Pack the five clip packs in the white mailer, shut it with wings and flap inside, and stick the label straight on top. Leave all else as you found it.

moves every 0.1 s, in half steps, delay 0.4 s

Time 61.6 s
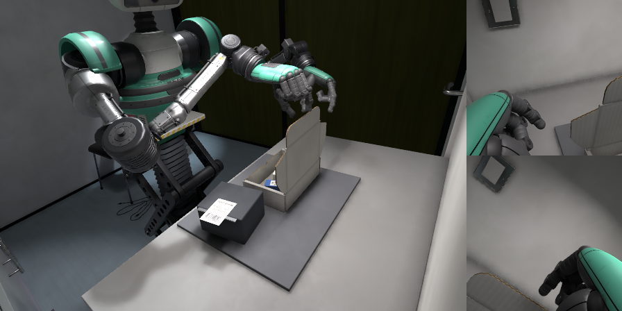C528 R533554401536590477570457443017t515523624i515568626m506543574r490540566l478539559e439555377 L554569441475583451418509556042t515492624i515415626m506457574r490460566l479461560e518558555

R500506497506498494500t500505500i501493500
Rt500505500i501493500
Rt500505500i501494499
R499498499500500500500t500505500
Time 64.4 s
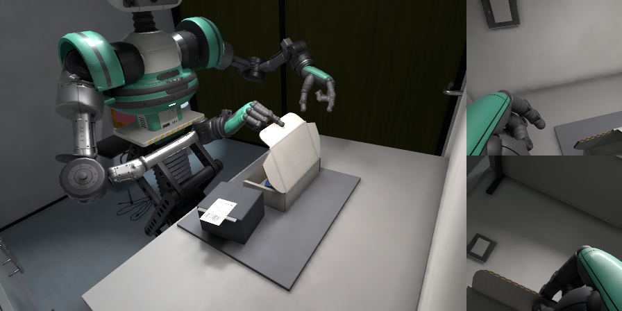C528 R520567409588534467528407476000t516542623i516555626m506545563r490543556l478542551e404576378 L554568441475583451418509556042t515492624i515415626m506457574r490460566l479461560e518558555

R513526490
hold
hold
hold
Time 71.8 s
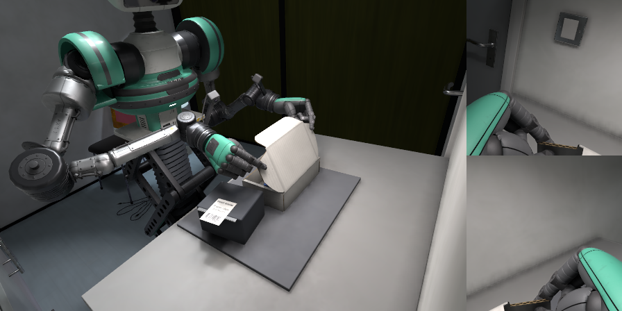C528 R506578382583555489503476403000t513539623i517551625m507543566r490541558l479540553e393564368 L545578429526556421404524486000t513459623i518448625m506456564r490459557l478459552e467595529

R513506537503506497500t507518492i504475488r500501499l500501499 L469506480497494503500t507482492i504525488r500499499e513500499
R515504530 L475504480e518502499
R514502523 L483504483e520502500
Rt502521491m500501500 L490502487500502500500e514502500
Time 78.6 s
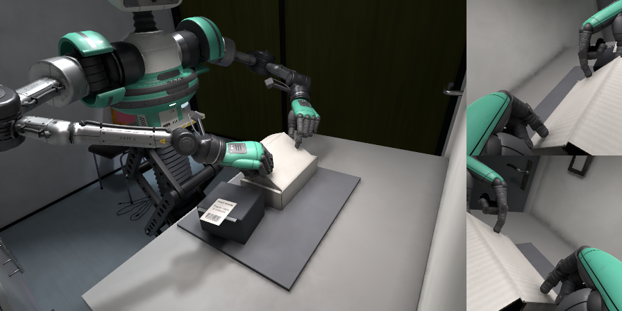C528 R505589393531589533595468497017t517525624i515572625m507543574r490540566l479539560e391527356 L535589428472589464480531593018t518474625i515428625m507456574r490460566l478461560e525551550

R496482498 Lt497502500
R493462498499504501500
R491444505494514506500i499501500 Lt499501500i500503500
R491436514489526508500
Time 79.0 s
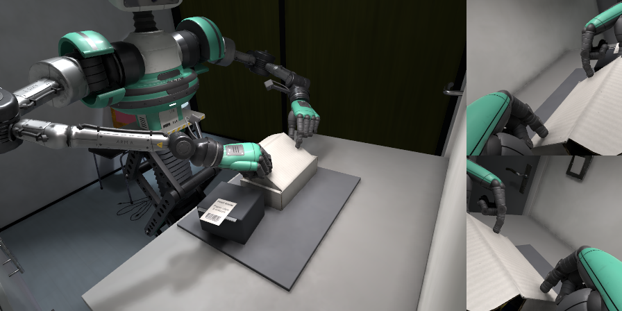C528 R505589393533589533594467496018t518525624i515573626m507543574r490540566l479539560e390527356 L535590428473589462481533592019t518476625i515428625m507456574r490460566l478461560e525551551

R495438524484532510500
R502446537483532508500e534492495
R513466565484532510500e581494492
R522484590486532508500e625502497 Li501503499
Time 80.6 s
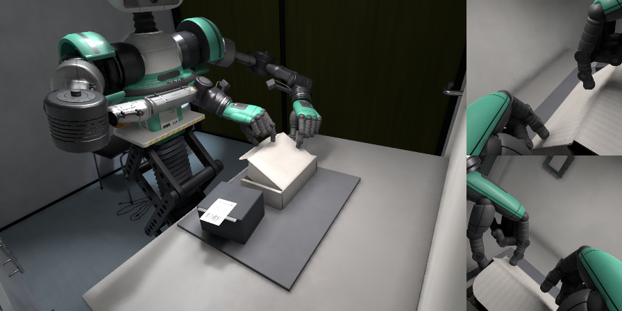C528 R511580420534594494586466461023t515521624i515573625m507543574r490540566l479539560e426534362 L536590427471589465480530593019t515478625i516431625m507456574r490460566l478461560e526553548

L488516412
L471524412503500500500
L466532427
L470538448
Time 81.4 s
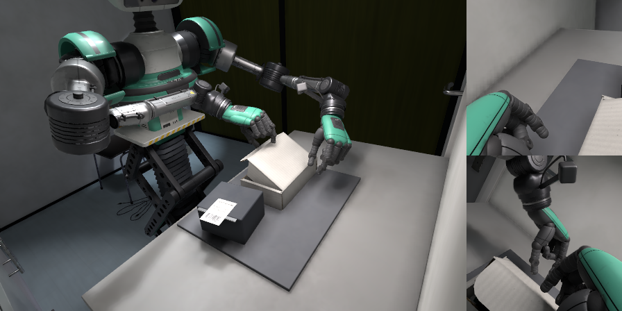C528 R512581420536593493585464461023t515521624i515573625m507543574r490540566l479539560e426534362 L542594398456589487483506598020t515478625i515429625m507456574r490460566l478461560e532558508

R512514489
R514512486499500499500t500501500
R520510483503500509500t500502500e504488499
R520508483507500516500t499503500e507482499 Lt501502500
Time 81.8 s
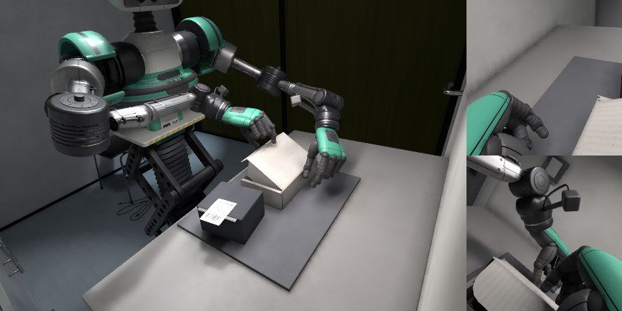C528 R512582419542590491583458462024t515519624i515573625m507543574r490540566l479539560e426536362 L538600395457589486482507598020t515477624i515429625m507456574r490460566l478461560e530561505

R517506486507500516500t499504500e506484500
R514504489507500513500t498505500 Lt502503500
Rt498506499
Rt498507499 L497502500
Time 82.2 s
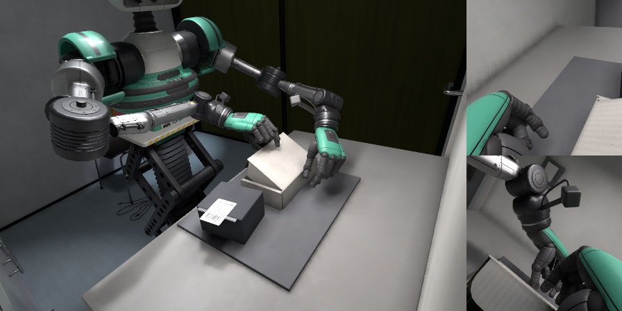C528 R515584417544589489581455463026t516517625i515573625m507543574r490540566l479539560e425537362 L538600395457589486482507598019t514477624i515429625m507456574r490460566l478461560e530561506

Rt498508499 Lt503504501
Lt503505501
Rt499507499
Rt499507499 Lt504505501
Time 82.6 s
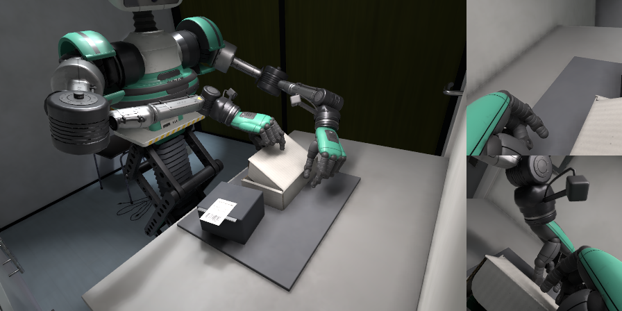C528 R517585416536593494585465461027t516517625i515573625m507543574r490540566l479539560e426534362 L538599395457589486482507598018t514476624i515429625m507456574r490460566l478461560e530561505

Rt499507499 Lt504506501
R503502497
R500506497500500500500 Lt504506501
R499512499500498500500
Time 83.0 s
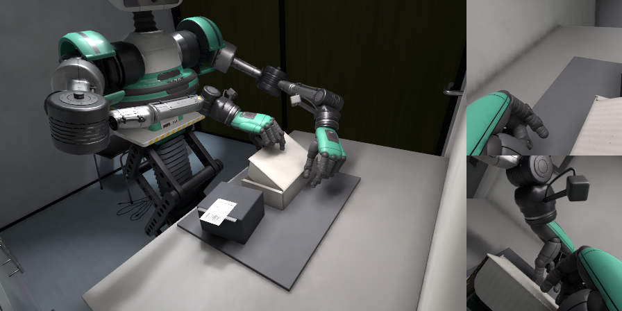C528 R517585416536593494585465461024t515519624i515573625m507543574r490540566l479539560e426534362 L538599395457589486482507598019t514476624i515429625m507456574r490460566l478461560e530561505

R497516500499498499500 Lt505507501
R497520500497498497500t499504500
R494522500497500494500
R493522501497500494500t499503500
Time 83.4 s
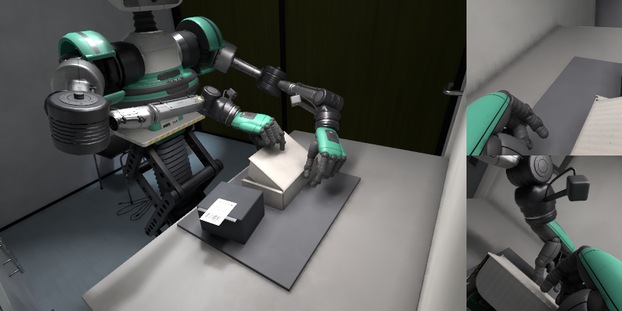C528 R517586416536593494585465461022t515521624i515573625m507543574r490540566l479539560e426535362 L538599395457589486482507598019t514476624i515429625m507456574r490460566l478461560e530561505

R494516503500500503500 Lt505508501
R496512501505500514500i500499500 L497500500
R499510501511500526500e511480500 L497494500
R497512503515500533500i501497500e516476502 L500486500500498500500
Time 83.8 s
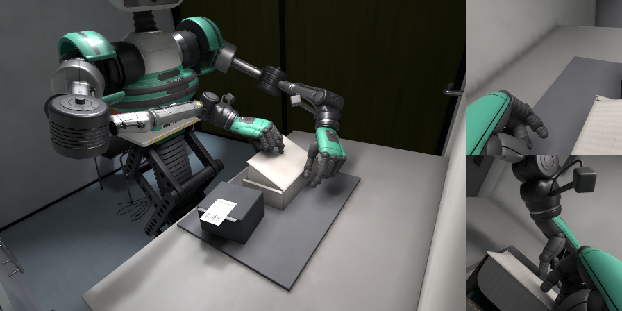C528 R516589416537593494585463463022t515522624i515574625m507543574r490540566l479539560e425537362 L538600395457589486482507598019t514476624i515429625m507456574r490460566l478461560e530561505

R497514503515500533500 L501466499
R497518503511500529500i500496499 L501450499496498498500
R497516503509500521500 L494442500485500493500
R497512503505500514500i500495499 L487446504476502487500t499498499e506496538
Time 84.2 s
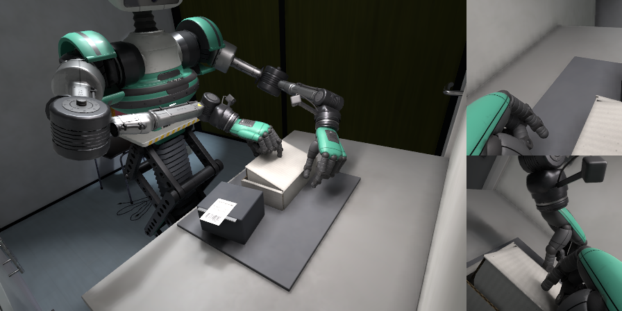C528 R515592417530595497588471462025t515519625i515576626m506543574r490540566l479539560e426536362 L538599395457589486482507598020t515477624i515429625m507456574r490460566l478461560e530560505

R499508501503500509500t500501500i501495500 L479448507472506482500t496495499
Rt501497500 L476450507469506482500t496495499
Rt501496500 L480460505473504487500t498497500
Ri500498500 L487474504482504490500
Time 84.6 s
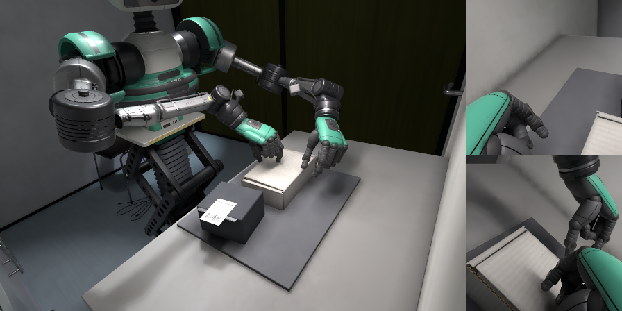C528 R514595418511599505591492460021t514523624i515575625m506543574r490540566l479539560e428534363 L538590394459589481482512598026t519484625i515429625m507456574r490460566l478461560e531559508

L493486501
Ri499500500
hold
hold
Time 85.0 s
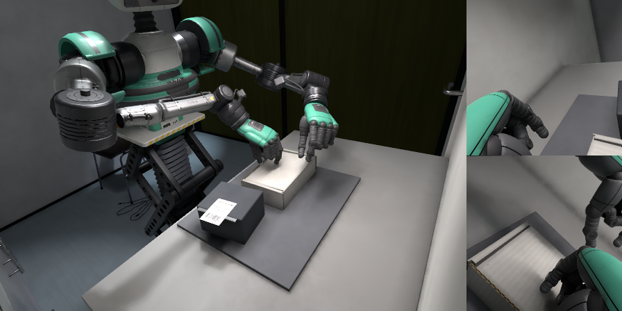C528 R513595418507600506592496460020t515523624i515572625m506543574r490540566l479539560e429534363 L534581395468588466487532594022t515479624i515429625m507456574r490460566l478461560e531559516

R497490494500496500500t500503500i500498500
R493478490499492501500i500497500
R489466480498482504500t501511498i502490498m500500498r500500498l500500498
R484462474497474506500t501519496i502482495m500500497r500500497l500500497
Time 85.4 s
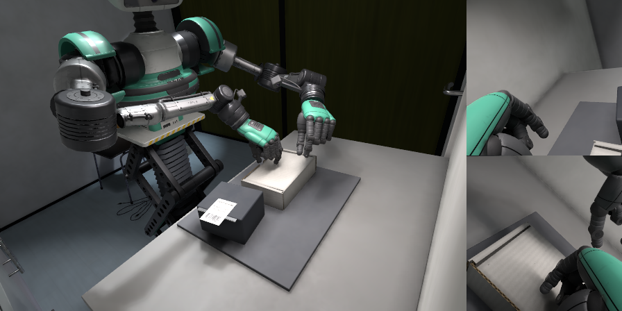C528 R513595418507600506592496460022t515520624i515571625m506543574r490540566l479539560e429534363 L533579395470587461490537592021t515478624i515429625m507456574r490460566l478461560e531560517

R481468466496468504500t500499500i499500500m500500501r500500501l500500501
R478476463496466504500t499492502i498509502r500500502l500500502e449468482
R475482460496464504500i499511503e445470483
R474486458494464503500e442478486
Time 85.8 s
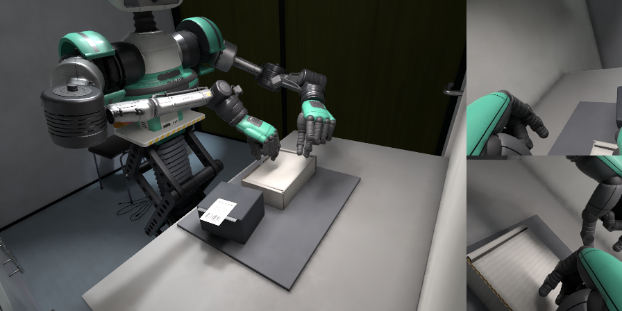C528 R511591415505600506595497469010t516528623i516564624m507543573r490540565l479539558e426531361 L533579395470587461490537592021t515478624i515429625m507456574r490460566l478461560e531560517

R473488457494464500500e439486489
R471490456493464498500e438486490
R469492453493464496500e435488493
R469490453494464494500
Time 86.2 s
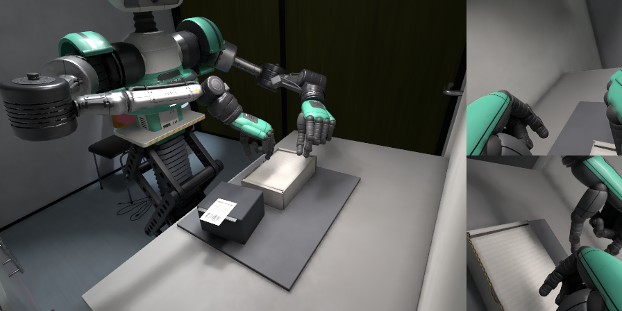C528 R507586407501600503600499493016t515525624i515568625m507543574r490540566l479539560e415525357 L533579395470587462490537592021t515478624i515429625m507456574r490460566l478461560e531560517

R467490448495464491500
R466490447495464489500
R464490445496466487500
R462492445497466486500
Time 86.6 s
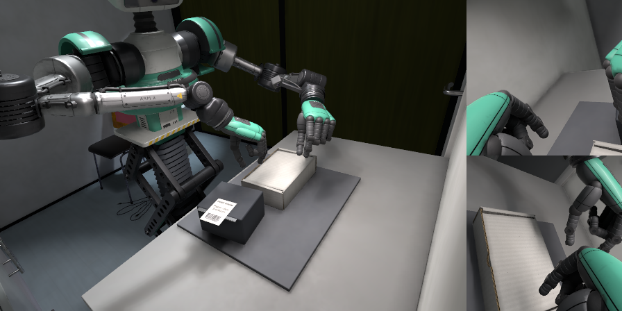C528 R500584397503600499598497520017t515524624i515569625m507543575r490540566l479539560e402522355 L533579395470587462490537592021t515478624i515429625m507456574r490460566l478461560e531560517

R459494443500468483500
R460494441502468479500
R460496441505470476500
R460498441508474476500
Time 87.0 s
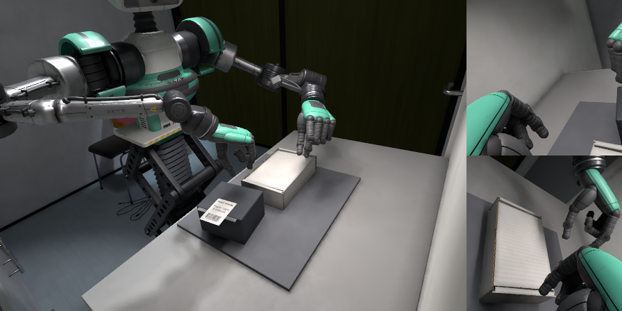C528 R494581386513599497590490543017t515524624i515569625m507543575r490540566l479539560e388522356 L533579395470587461490537592021t515478624i515429625m507456574r490460566l478461560e531560517

R462498443512476475500
R463500444513478473500
R466504447518482472500
R470508451518486472500
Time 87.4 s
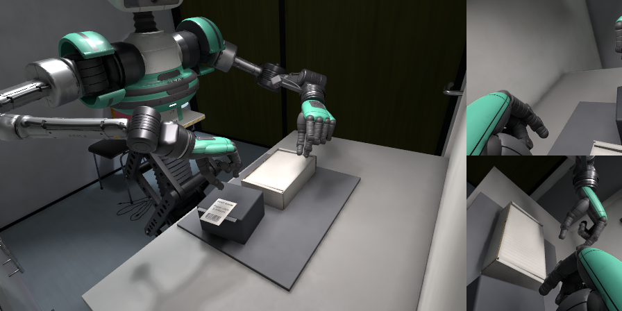C528 R486580374528596504575475561017t515524624i515569625m507543575r490540566l479539560e375526359 L533579395470587461490537592021t515478624i515429625m507456574r490460566l478461560e531560517

R478508463516490476500
R485508476513492482500
R489508483513494485500e508530500
R489510483513496485500e506552506
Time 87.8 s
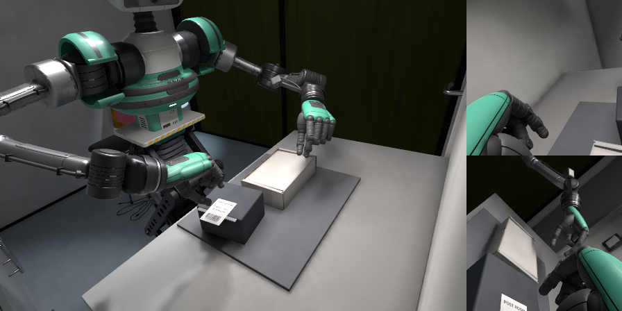C528 R478580363545587519560455566017t515524624i515569625m507543575r490540566l479539560e369528361 L533579395470587462490537592021t515478624i515429625m507456574r490460566l478461560e531560517

R485516478517496483500e505566511
R482522476522496479500e512574513
R482526476525496476500e521580516 L500500500
R484530477527496477500e531582520
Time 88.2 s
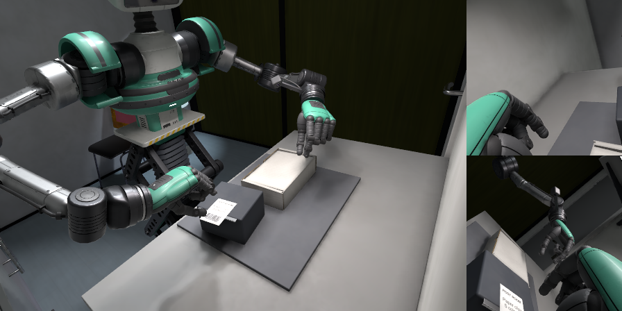C528 R476582357555578530549441564017t515524624i515569625m507543575r490540566l479539560e370532361 L533579395470587461490537592021t515478624i515429625m507456574r490460566l478461560e531560517

R486532480526498478500e536574521
R489532486525498479500e542566521
R495524491519498485500e538550516
R499516496513498490500e528532512
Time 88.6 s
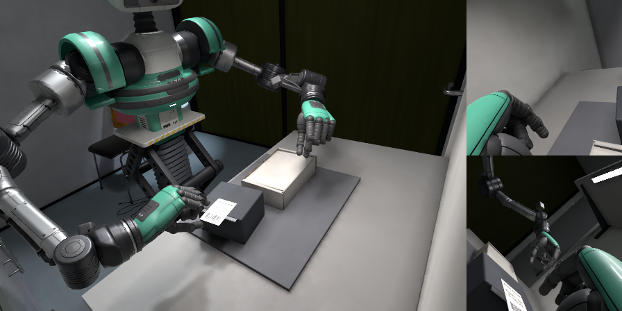C528 R472586353565563543536425555017t515524624i515569625m507543575r490540566l479539560e373547364 L533579395470587462490537592021t515478624i515429625m507456574r490460566l478461560e531560517

R499508499507500496500
hold
hold
R501498501
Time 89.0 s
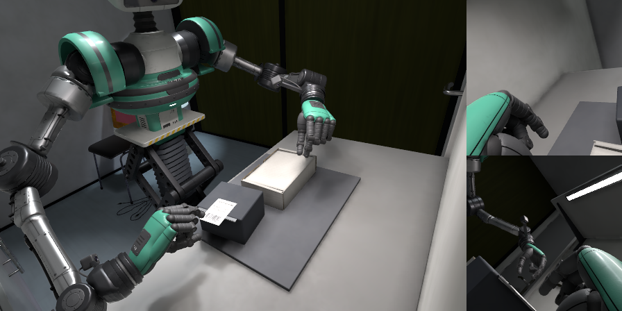C528 R471591350572546553525413542017t515524624i515569625m507543575r490540566l479539560e380561368 L533579395470587462490537592021t515478624i515429625m507456574r490460566l478461560e531560517

hold
hold
hold
R501498499
hold
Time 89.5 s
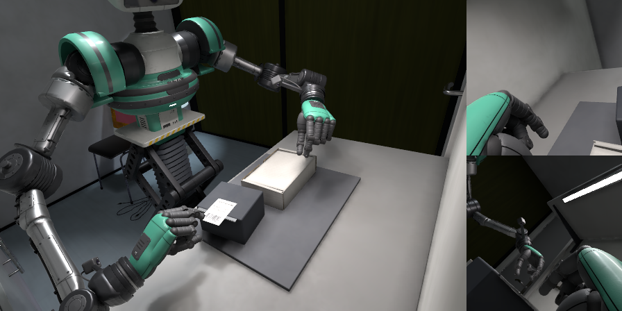C528 R470591350572544554524412540017t515524624i515569625m507543575r490540566l479539560e382563369 L533579395470587462490537592021t515478624i515429625m507456574r490460566l478461560e531560517

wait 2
R503500509t501505500i500495500
R509500519e497510508
R516502526t500505500i500495500e497518514
R519502532t500504500i500495500e495520515
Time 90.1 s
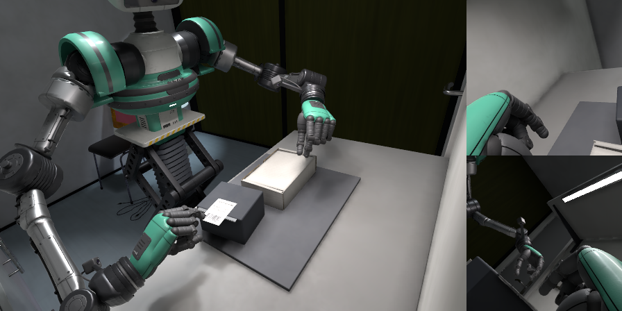C528 R471591350572544554524412540017t515524624i515569625m507543575r490540566l479539560e382563369 L533579395470587462490537592021t515478624i515429625m507456574r490460566l478461560e531560517

R515502524t499504500i500495500e495518513
R510500513t500504500i501494500e500512508
R503500506t500504500i501494500
Rt500504500i501494500
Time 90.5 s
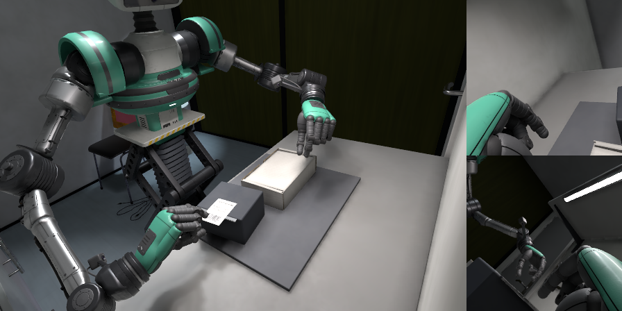C528 R473591353572544554524412540010t515529624i515564626m507543575r490540566l479539560e382564371 L533579395470587461490537592021t515478624i515429625m507456574r490460566l478461560e531560517

Rt500504500i501494500
R500500500t500505500i500495499
Rt500505500
Rt500502499i500496499
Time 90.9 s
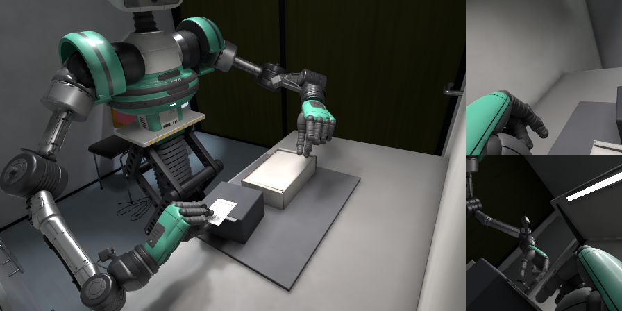C528 R475592356572544554524412540003t515533624i516558626m507543575r490540566l479539560e381567373 L533579395470587462490537592021t515478624i515429625m507456574r490460566l478461560e531560517

Rt500506497i501491497m500500498r500500498l500500499
Rt501510496i503485495m500500497r500500497l501500497
R499496499t501512496i503485494m500500497r500500497
R497492497t501511496m500500497r500500497l501501497e501506504
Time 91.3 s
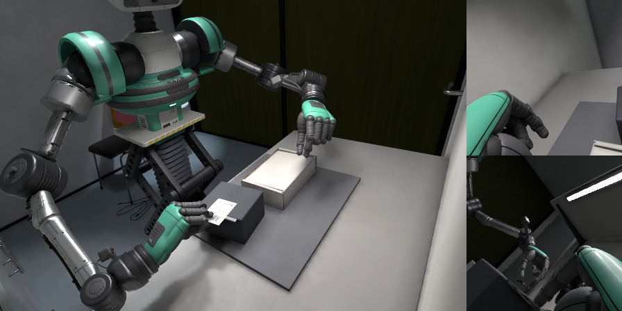C528 R475592357572544554524412540000t515538625i516553626m507543575r490540566l479539560e381567373 L533579395470587462490537592021t515478624i515429625m507456574r490460566l478461560e531560517

R497480497m500500497r500500497e498508507
R497466497m500500497r500500497l500500498e493506507
R499452499m500500497r500500497l500500498e490506507
R503446503m500500497l500500498e493512510
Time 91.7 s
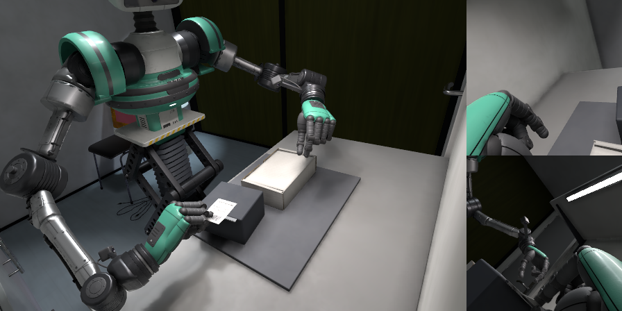C528 R475591357572544554524412540000t516539624i518552626m507543572r490540564l479539557e381567373 L533579395470587461490537592021t515478624i515429625m507456574r490460566l478461560e531560517

R506452506m500500497r500501497l500501498e497510508
R506466506m500500497l500501498e498506507
R503480503
Rm500501498r500501499l500501499
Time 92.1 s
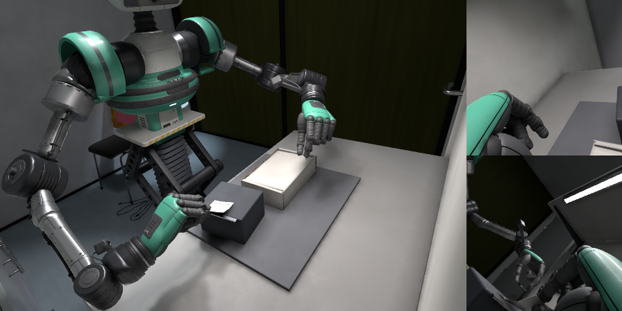C528 R475585356572544554524412540000t515541623i519550625m507543568r490540560l479540554e380568374 L533579395470587462490537592021t515478624i515429625m507456574r490460566l478461560e531560517

hold
hold
R504498507500504500500t502509497r499501499l500500499
R510496516497510503500e483510517
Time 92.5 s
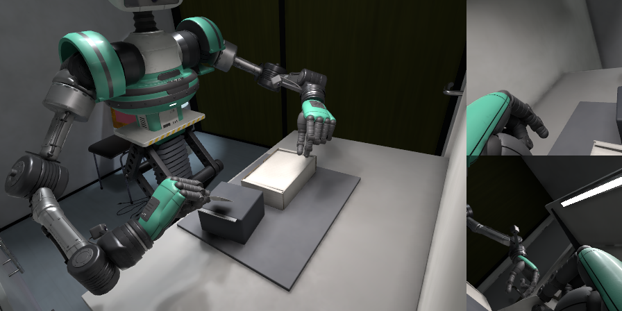C528 R476577357572544554524412541000t515540623i519550625m507544564r490541557l478541552e379570376 L533579395470587461490537592021t515478624i515429625m507456574r490460566l478461560e531560517

R516494526496520507500e468518530
R522490534494528508500e458522543
R526488542496534510500e454522547
R527488543496536510500
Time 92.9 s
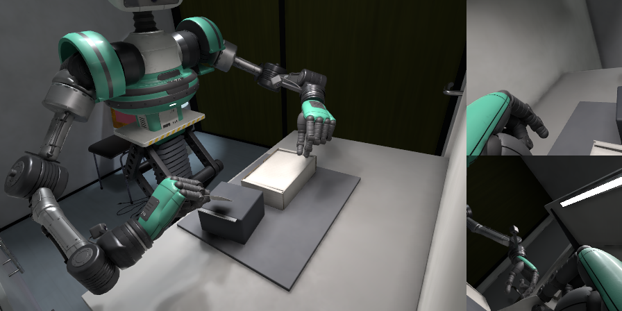C528 R476577358572544553524412540000t515540623i519550625m507545563r490542557l478542551e378570376 L533579395470587462490537592021t515478624i515429625m507456574r490460566l478461560e531560517

R530490543497538511500
R530490543498538510500
R532492545498536510500
R532494545501536510500
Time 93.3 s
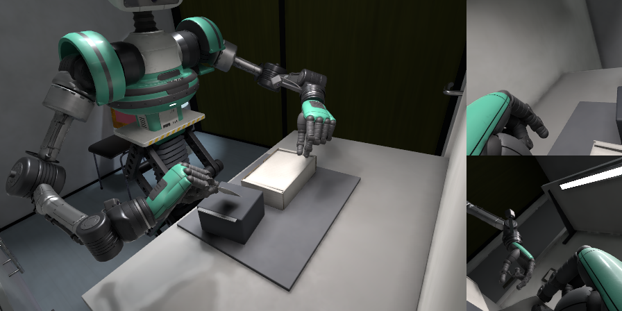C528 R481576364578550537537415538000t516540623i519550625m507545563r490542556l478542551e371574384 L533579395470587462490537592021t515478624i515429625m507456574r490460566l478461560e531560517

R532494545503538509500e469454477
R534494547504538504500e482422440
R534496547504536502500e508402412
R529502542506536500500t503509497r500501500e531422420
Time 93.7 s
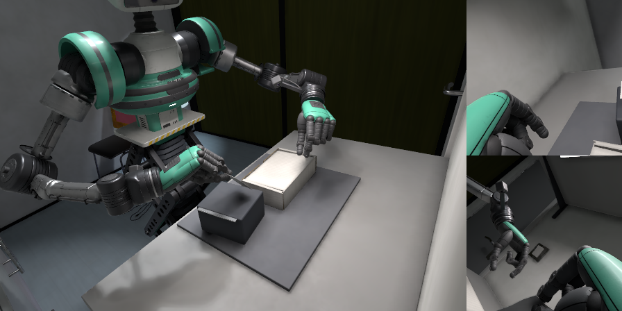C528 R488574372580557515553419527000t516540623i519550625m507545563r490542556l478542551e361573389 L533579395470587462490537592021t515478624i515429625m507456574r490460566l478461560e531560517

R525510534506540500500e543484459
R527510537504540499500
R527510543504538499500
R529510544503536497500
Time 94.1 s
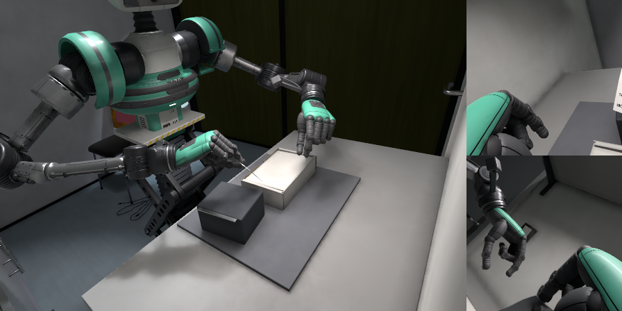C528 R495573382580560496560421510000t516540623i519550625m507545563r490542556l478542551e358558378 L533579395470587461490537592021t515478624i515429625m507456574r490460566l478461560e531560517

R529510544502536493500
R527510543502538490500
R526510542500538489500
R525510543497536489500 L499502501
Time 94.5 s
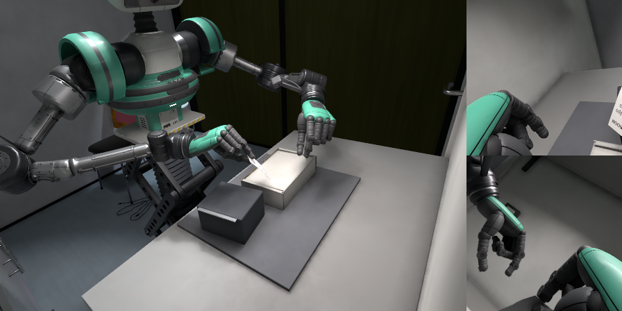C528 R500575389576560476560420489000t516540623i519550625m507545563r490543556l478542551e368563375 L533579395470587462490537592021t515478624i515429625m507456574r490460566l478461560e531560517

R526510544495534486500 L496506504
R525512543493534484500 L494508506
R526512542490534484500 L493510507
R525514540489534486500 L491514508499498501500
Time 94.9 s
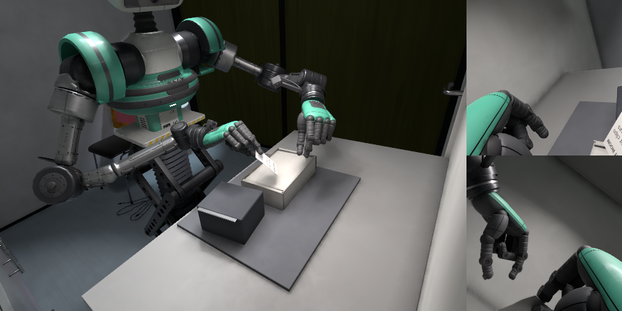C528 R506577397571556457549417473000t516540623i519550625m507545563r490543556l478542551e382584391 L533579395470587462490537592021t515478624i515429625m507456574r490460566l478461560e531560517

R525516540486532486500e572510555 L491514508
R523518539485530487500t504509497m500501500e573502547 L491514508
R522520532486526488500e563498542 L491514508
R516524526489520491500 L491514508500498500500
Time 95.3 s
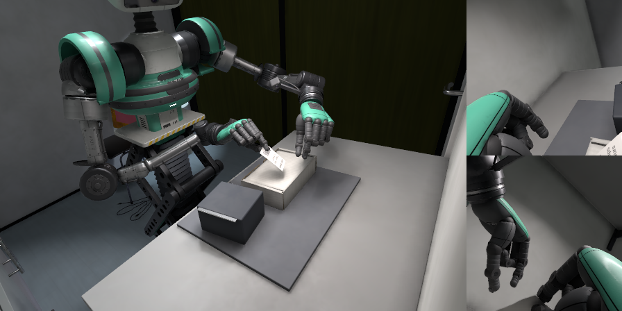C528 R511579405563546438532411467000t516540623i519550625m507545563r490543556l478542551e395593408 L532580396470587462490537592021t515478624i515429625m507456574r490460566l478461560e531561519

R510520516493512496500 L493508507
R504514507496506498500 L496506504
hold
hold
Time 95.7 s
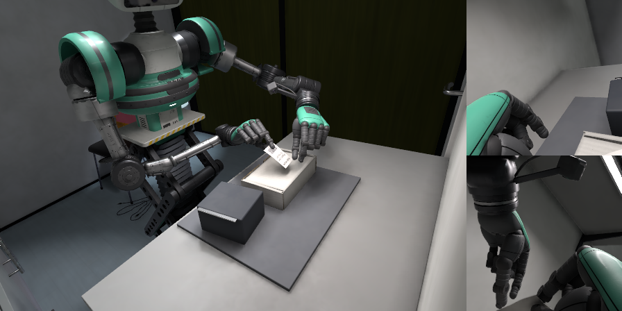C528 R515583413551533421516406471000t516540623i519550625m507545563r490543556l478542551e410595419 L531584398470587461489538592021t515478624i515429625m507456574r490460566l478461560e530562521

hold
hold
R500502500 L497502503
R500506500499498499500 L493508504
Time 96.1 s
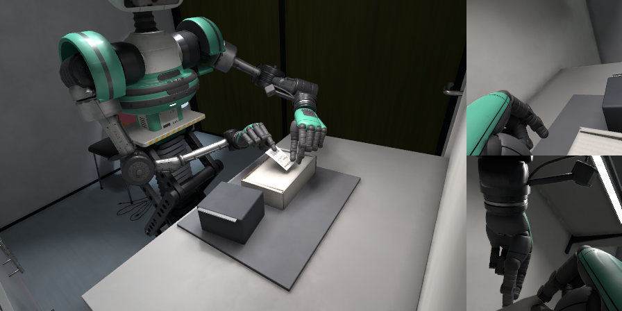C528 R516586415547529416512404473000t516540623i519550625m507545563r490543556l478542551e414594423 L530585399470587460488538592021t515478624i515429625m507456574r490460566l478461560e529562523

R500510500499496499500 L489514508
R500512500499496499500 L487518510
R500512500499498499500 L489520508501502499500
R500508500499498499500 L493520504
